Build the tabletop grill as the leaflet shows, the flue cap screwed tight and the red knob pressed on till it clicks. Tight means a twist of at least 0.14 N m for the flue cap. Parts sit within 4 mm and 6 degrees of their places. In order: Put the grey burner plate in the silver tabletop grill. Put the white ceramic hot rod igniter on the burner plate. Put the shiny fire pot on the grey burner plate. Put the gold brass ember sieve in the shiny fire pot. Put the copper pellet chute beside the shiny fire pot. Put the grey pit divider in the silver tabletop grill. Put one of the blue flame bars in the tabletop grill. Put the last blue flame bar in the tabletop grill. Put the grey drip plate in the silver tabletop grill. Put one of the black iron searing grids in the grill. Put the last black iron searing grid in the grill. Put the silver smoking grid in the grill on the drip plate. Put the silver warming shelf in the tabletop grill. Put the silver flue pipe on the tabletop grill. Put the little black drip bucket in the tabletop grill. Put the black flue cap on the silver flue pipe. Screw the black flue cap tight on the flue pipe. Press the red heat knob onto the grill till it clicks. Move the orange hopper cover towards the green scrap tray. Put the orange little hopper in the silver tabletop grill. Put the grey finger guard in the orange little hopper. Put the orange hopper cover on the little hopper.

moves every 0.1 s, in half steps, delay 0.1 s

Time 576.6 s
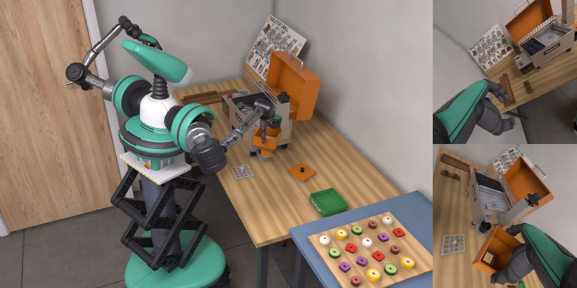C536 R547755615500600500538500593089t514497624i524601624m506601625r490543556l478542551e492712522 L412719738500600500411500454040t515481624i524426626m507425625r490460566l478461560e330719696

B497555523
B496556523
B497555524
B497553523
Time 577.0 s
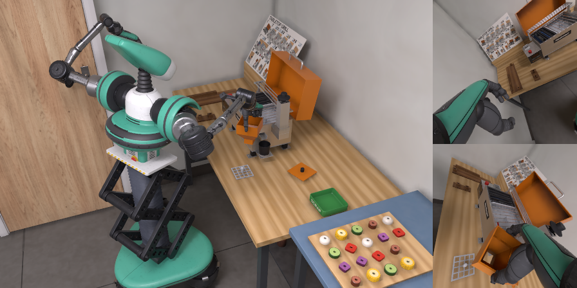C536 R531755635500600500532500595089t514497624i524601624m506601625r490543556l478542551e483712536 L388719750500600500414500449040t515481624i524426626m507425625r490460566l478461560e312719701

B497549521
B497545518
B498538516
B499530513
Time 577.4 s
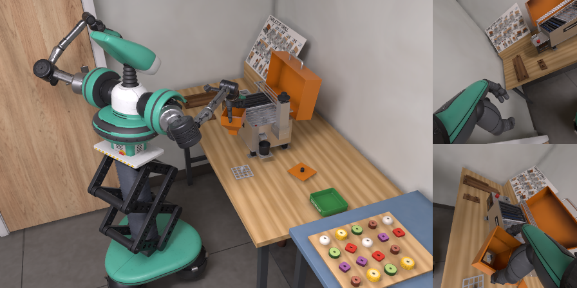C536 R512755655501600500526500597089t514497624i524601624m506601625r490543556l478542551e470712556 L363719761500600500418500443040t515481624i524426626m507425625r490460566l478461560e287719708

B499521509
B500512505
hold
hold
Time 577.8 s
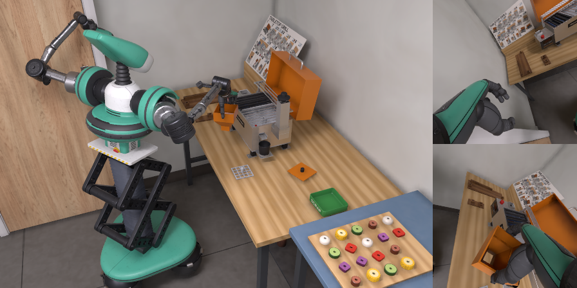C536 R507755660501600500524500597089t514497624i524601624m506601625r490543556l478542551e467712560 L356719763500600500419500442040t515481624i524426626m507425625r490460566l478461560e281719709

hold
hold
hold
hold
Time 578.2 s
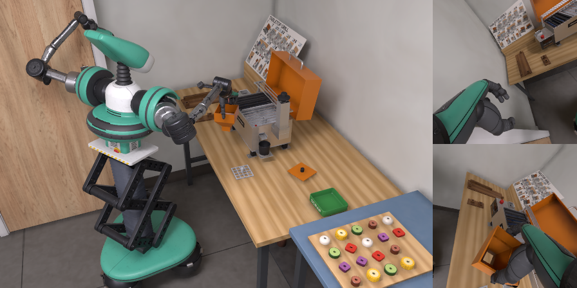C536 R508755660501600500524500597089t514497624i524601624m506601625r490543556l478542551e467712560 L356719763500600500419500442040t515481624i524426626m507425625r490460566l478461560e281719709

hold
hold
Re504510498
Re513532495
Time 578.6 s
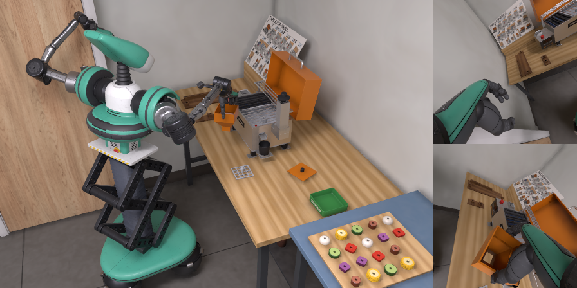C536 R508755660501600500524500597089t514497624i524601624m506601625r490543556l478542551e467712560 L356719763500600500419500442040t515481624i524426626m507425625r490460566l478461560e281719709

Re520548494
R500498500e523554497
Re522554500
Re522552502
